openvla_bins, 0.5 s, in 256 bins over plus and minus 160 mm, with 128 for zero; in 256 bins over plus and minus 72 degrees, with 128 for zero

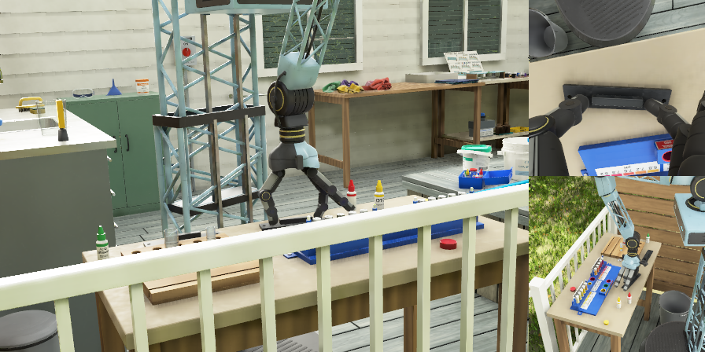R 75 90 1470, 5 97 22, 98 -9 18, 86, tips 0 -55 176, 30 123 158, 0 54 178, -30 125 157. Camera 432, -5 -98 -21

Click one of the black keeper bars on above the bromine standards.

128 128 128 128 128 128 110 128 130 128 128 128 128 128 126 128 128 128 128
